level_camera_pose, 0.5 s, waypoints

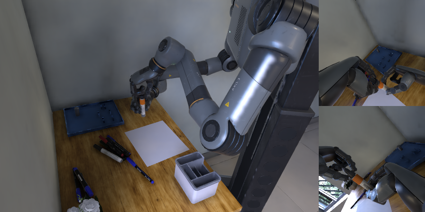R -47 534 770, 16 10 -98, -99 5 -16, 12, tips 17 31 123, 25 59 126, 6 59 124, -14 43 56. L -48 453 750, 4 99 10, 100 -5 8, 7, tips 17 -30 124, 25 -62 125, 6 -44 75, -13 -40 66. Base. Camera 625, 3 56 83, 100 -5 0
R488634443516510402401505484012t500500500i500500500m500500500r500500500 L488613438504599510600495508007t500500500i500500500m500500500r500500500 B500500500

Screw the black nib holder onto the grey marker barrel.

R488633443516510402401505484000t502516495i500491497m500493497 L487613438505599510575503434000t501491498i499508497m500500494r500500495
